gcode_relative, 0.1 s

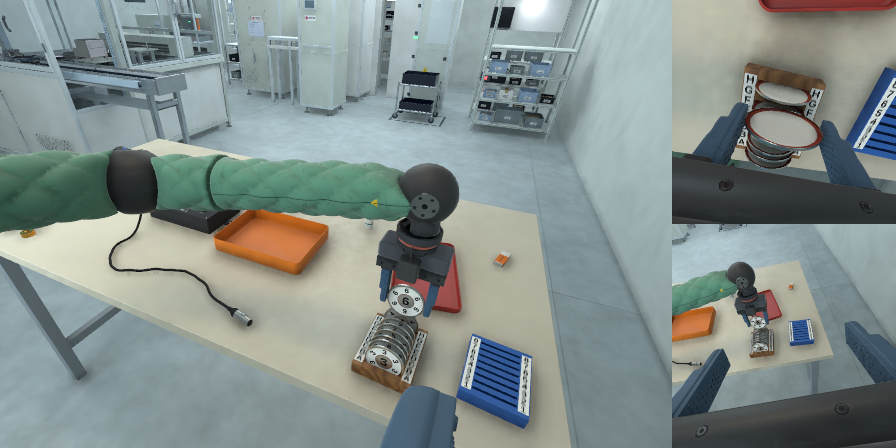R 625 -251 1268, 78 45 -42, 53 -84 8, 110. L 908 67 904, -3 -2 -100, 50 -87 0, 67. Camera 565 -213 1333, 47 70 -54, 84 -55 2

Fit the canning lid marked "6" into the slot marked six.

T1 G91 G1 X-0.4 Y0.2 Z0.3
T2 G91 G1 X10.6 Y-14.9 Z7.4 A0.2 B-0.3 C-0.3 S62.0
